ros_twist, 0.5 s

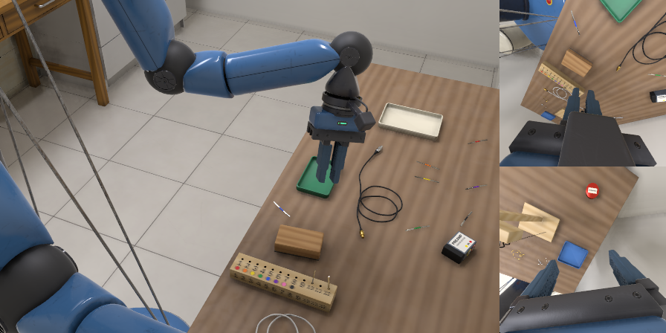R 552 -392 197, 8 -3 -100, 46 -88 6, 94. L 513 196 166, -3 -34 -94, 93 32 -15, 15. Camera 553 -555 815, -19 74 -65, 97 25 0

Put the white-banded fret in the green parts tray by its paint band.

right_twist: {linear: {x: 0.000, y: 0.000, z: 0.000}, angular: {x: 0.00, y: 0.00, z: 0.00}}
right_gripper: {position: 0.094}
left_twist: {linear: {x: 0.028, y: -0.187, z: -0.110}, angular: {x: -0.48, y: -0.31, z: -0.81}}
left_gripper: {position: 0.015}
